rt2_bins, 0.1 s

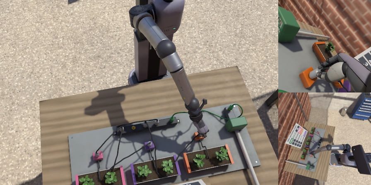R 675 -9 920, 8 6 -99, 97 20 10, 7, tips 12 27 105, 21 46 106, 5 48 106, -9 34 55. Base. Camera 987 -450 2263, -42 13 -90, 30 95 0

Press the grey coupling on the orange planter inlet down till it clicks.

0 128 128 128 128 128 128 255 129 137 127 127 125 127 128 128 127 128 128 128 128 128 128
